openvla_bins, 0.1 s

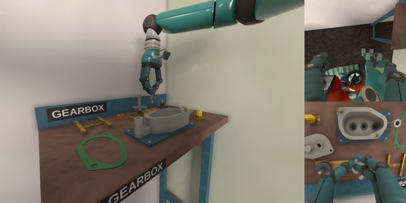R -2 -43 465, -1 100 8, -71 5 -70, 0, tips 0 -9 145, 12 11 147, -12 3 144. L -425 -185 -85, 0 99 17, 82 -9 56, 126, tips 0 75 145, 12 -74 147, -12 -74 147. Base. Head -34 10. Camera 148, 0 -99 -17

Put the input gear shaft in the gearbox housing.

129 130 111 128 128 128 0 128 128 128 128 128 128 128 128 128 128 128 128 128 128 128 255 128 128 128 128 128 128 128 128 128 128 128 128 128 128
